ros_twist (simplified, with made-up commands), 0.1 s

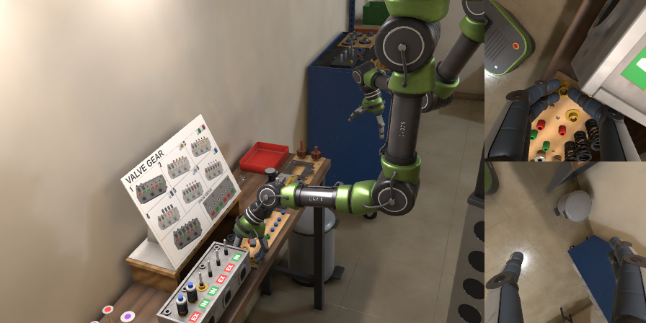R 559 -414 959, 27 -10 -96, 96 -1 27, 126, tips 0 -75 146, 12 74 147, -12 74 147. L 442 386 867, 1 2 -100, 69 72 2, 11, tips 0 12 144, 12 -16 147, -12 -15 147. Base. Camera -413 1164 1867, 64 -58 -50, -70 -71 -8

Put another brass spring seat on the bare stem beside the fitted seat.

right_twist: {linear: {x: 0.000, y: 0.000, z: 0.000}, angular: {x: 0.00, y: 0.00, z: 0.00}}
right_gripper: {position: 0.126}
right_thumb: {thumb_x: 0.000, thumb_y: 0.000, thumb_z: 0.000}
right_index: {index_x: 0.000, index_y: 0.000, index_z: 0.000}
right_middle: {middle_x: 0.000, middle_y: 0.000, middle_z: 0.000}
left_twist: {linear: {x: 0.002, y: -0.002, z: 0.096}, angular: {x: 0.00, y: 0.00, z: 0.00}}
left_gripper: {position: 0.000}
left_thumb: {thumb_x: 0.000, thumb_y: 0.000, thumb_z: 0.000}
left_index: {index_x: 0.000, index_y: 0.000, index_z: 0.000}
left_middle: {middle_x: 0.000, middle_y: 0.000, middle_z: 0.000}
cmd_vel: {linear: {x: 0.000, y: 0.000}, angular: {z: 0.00}}
